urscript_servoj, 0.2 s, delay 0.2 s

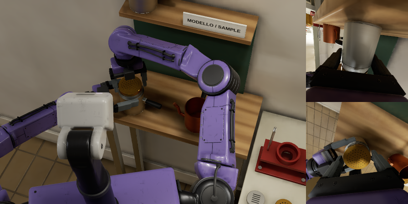R joints 115 19 61 77 -34 -93 -110, 571 -90 125, 0 0 -100, 9 -100 0, 86. L joints 71 30 88 83 3 -26 -100, 570 -88 81, 21 -97 -14, 98 21 0, 85. Torso joints 753. Base. Camera -336 -101 1277, 58 -4 -81, -13 -99 -5
servoj([2.0001, 0.3371, 1.0666, 1.3353, -0.6003, -1.6196, -1.9124]) # right
rq_move(23) # right
servoj([1.2309, 0.5169, 1.5278, 1.4500, 0.0571, -0.4498, -1.7489]) # left
rq_move(24) # left
set_torso([0.753])
set_base([0.000, 0.000, 0.0000])

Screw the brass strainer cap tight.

servoj([1.9996, 0.3436, 1.0678, 1.3399, -0.6026, -1.6107, -1.9146]) # right
rq_move(58) # right
servoj([1.2297, 0.5156, 1.5288, 1.4484, 0.0574, -0.4503, -1.7498]) # left
rq_move(52) # left
set_base([0.000, 0.000, -0.0003])
